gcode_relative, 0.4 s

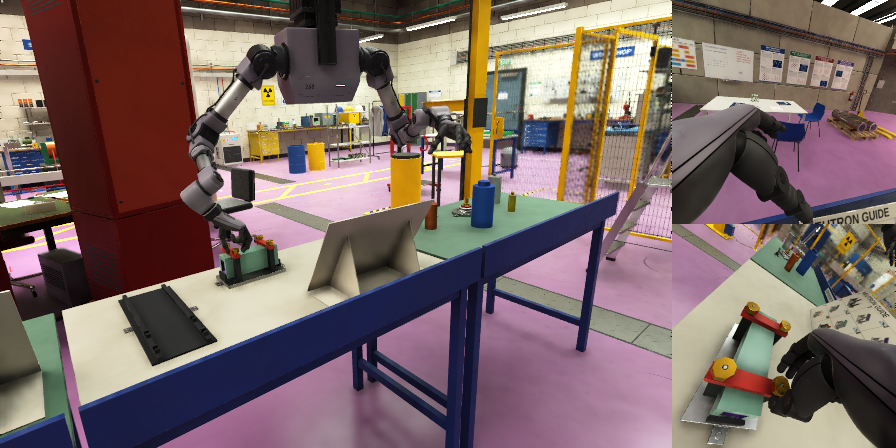R 238 -417 127, 2 -2 -100, 3 100 -2, 33, tips 15 23 124, 23 71 125, 5 71 125, -11 40 66, -27 37 60. L 459 261 427, 40 -63 -66, -91 -32 -24, 96, tips 15 12 123, 26 -105 124, 5 -106 125, -16 -106 122, -40 -102 103. Base. Camera 1544 -568 569, -89 35 -28, 38 92 -4

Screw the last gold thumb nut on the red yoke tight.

T1 G91 G1 X-0.5 Y-0.5 Z0.3 A0.4 B0.2 C41.1 S33.1
